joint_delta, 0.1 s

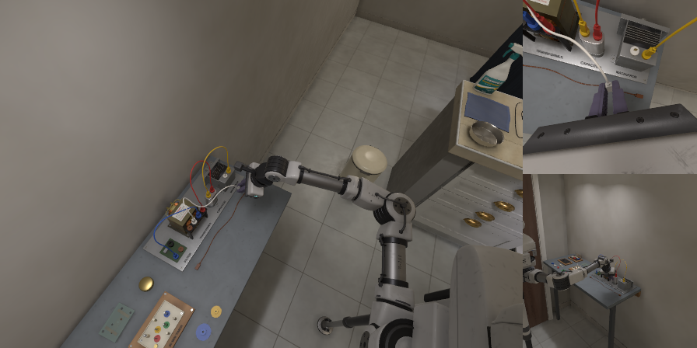R joints 87 99 -87 96 95 -62 -14, 768 -327 115, 51 1 -86, 35 -92 19, 10. Torso joints 607. Base. Camera 575 115 960, 15 -53 -84, -92 -38 7

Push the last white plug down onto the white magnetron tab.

R541462518533449601574490
